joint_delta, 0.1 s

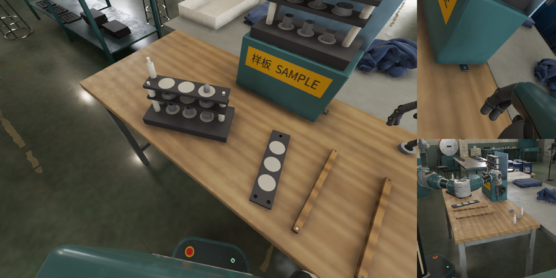R joints 103 92 -99 97 96 -59 -10, 483 -458 117, -2 0 -100, 97 25 -2, 55, tips 15 11 124, 24 81 125, 6 81 125, -10 40 66, -21 39 59. Torso joints 615. Base. Camera 121 6 504, 54 10 -83, 17 -99 0

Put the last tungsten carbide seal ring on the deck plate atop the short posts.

R472474493382566522382500t500500500i500500500m500500500r500500500l500500500 B500500500
